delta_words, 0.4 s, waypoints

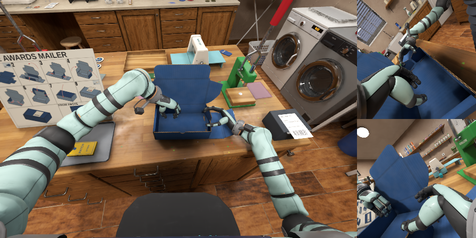R 121 460 348, -99 14 1, -1 -8 100, 60, tips 12 3 104, 17 76 105, 3 75 106. L -36 458 352, -1 100 2, -100 -1 -9, 25, tips 12 -20 104, 17 -58 106, 4 -58 105. Base. Head -1 49. Camera 530, 0 81 59, 100 0 0

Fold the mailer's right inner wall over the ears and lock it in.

R down 4 tipaway 0 open 2t496499500i500500500m497502499 L right 16 down 58 tipnear 1 close 1t500500500i500501499m500500500 B500500500 E499500
